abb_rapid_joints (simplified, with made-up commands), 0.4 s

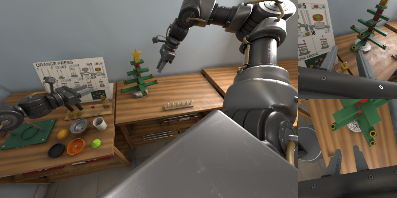R joints 127 59 -118 103 -69 26 -106, 520 -377 255, 16 32 -93, 90 -44 0, 28. L joints 72 37 -77 101 -23 -4 -103, 627 24 214, 42 -85 -31, -90 -44 0, 43. Torso joints 659. Camera 115 -42 591, 54 -35 -76, -54 -84 0
T_ROB_R: MoveAbsJ [127.0,58.9,-117.6,103.2,-69.4,26.0,-106.4], v10, fine, tool0;
T_ROB_R: g_MoveTo 27.7;
T_ROB_L: MoveAbsJ [71.6,36.6,-76.5,101.0,-22.7,-3.6,-103.5], v10, fine, tool0;
T_ROB_L: g_MoveTo 43.0;
Set_torso [658.9];

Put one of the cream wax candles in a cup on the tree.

T_ROB_R: MoveAbsJ [123.2,71.5,-119.5,120.6,-70.5,12.5,-97.9], v300, fine, tool0;
